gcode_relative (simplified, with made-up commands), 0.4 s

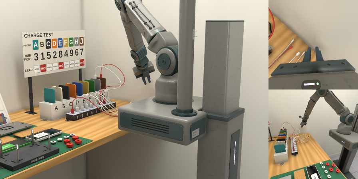R 488 -424 149, 18 -59 -78, -64 -67 36, 15. Base. Camera -658 1197 503, 59 -78 -20, -79 -61 0

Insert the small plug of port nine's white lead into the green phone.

G91 G1 X47.2 Y-7.4 Z-68.5 A11.7 B-9.1 C-26.7 S15.3
